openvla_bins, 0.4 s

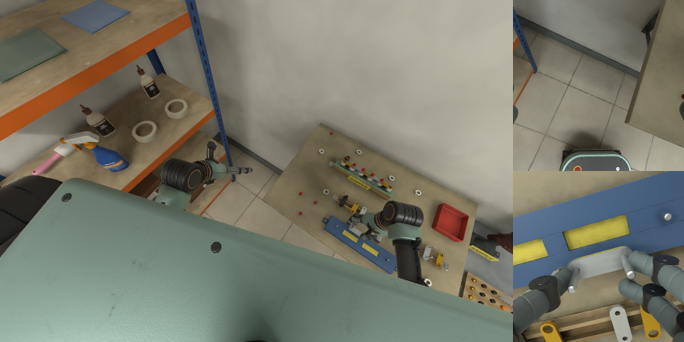R 402 229 744, -2 45 89, -65 -68 33, 39, tips 0 -29 145, 12 31 147, -12 24 146. L -97 -16 674, 34 -11 93, 93 18 -32, 126, tips 0 75 145, 12 -74 147, -12 -74 147. Base. Camera 1687, 0 -46 -89

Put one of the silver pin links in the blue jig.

120 138 129 150 139 122 51 128 124 130 128 130 129 128 130 129 128 128 128 128 128 128 255 128 128 128 128 128 128 128 128 128 128 128 128
